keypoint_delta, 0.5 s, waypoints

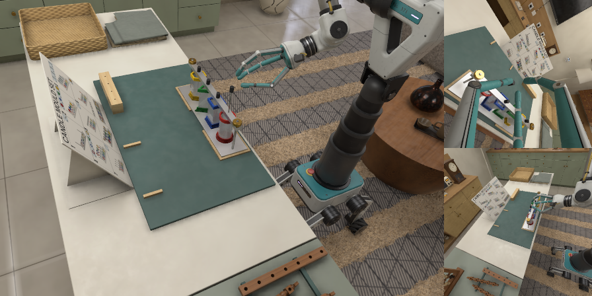R 124 608 870, -86 47 -20, -44 -48 75, 29, tips 0 -20 200, 18 11 199, -18 10 200. Base. Camera 1664, 7 73 68, 99 -10 0

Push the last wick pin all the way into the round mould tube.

R431448483622593525594616526t500500500i500500500m500500500 B500500500
